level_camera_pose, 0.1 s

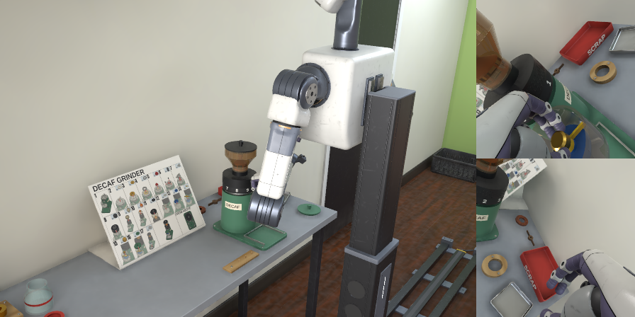R 255 670 2017, 0 100 0, -100 0 8, 26, tips 15 26 124, 24 67 125, 7 67 125, -10 40 66, -21 39 60. L 122 791 1680, -2 100 1, 58 2 -81, 19, tips 16 -30 124, 24 -64 125, 6 -64 125, -10 -40 62, -21 -39 56. Base. Camera 961, 1 36 93, 100 -3 0
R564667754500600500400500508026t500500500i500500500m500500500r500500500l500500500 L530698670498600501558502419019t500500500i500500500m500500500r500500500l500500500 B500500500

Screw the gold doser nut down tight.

R564668754500600500400500508027l500500499 L530697670496600504511504401004t500485496i499506498m500506498r500500497l500500498
